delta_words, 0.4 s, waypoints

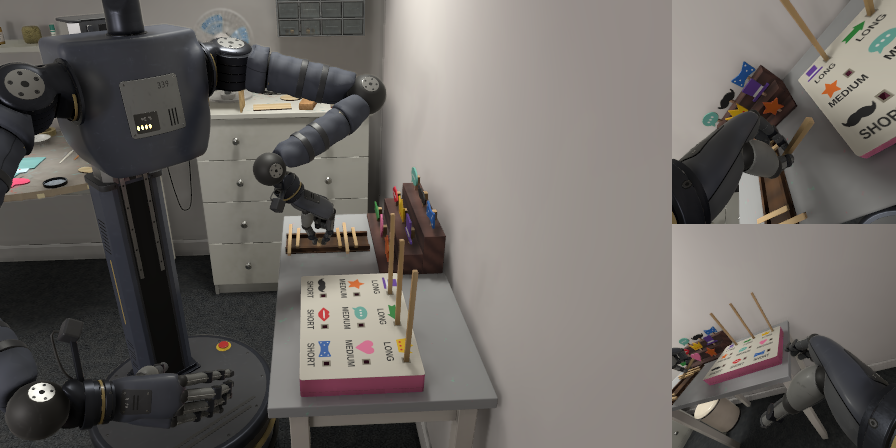R -231 594 642, 30 46 84, 95 -8 -29, 96, tips 15 -12 123, 21 106 124, 4 106 125, -13 107 122, -28 104 102. L -46 626 1129, 0 98 19, -100 0 -5, 0, tips 15 -38 124, 16 -56 125, 6 -45 62, -10 -43 56, -22 -42 51. Base. Camera 719, 0 46 89, 100 1 0

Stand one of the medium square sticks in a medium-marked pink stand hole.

R right 0 L right 36 up 50 near 139 tipnear 25 ccw 1 tipright 1t501489496i502511496m500500500r500500500l501500500 B500500500
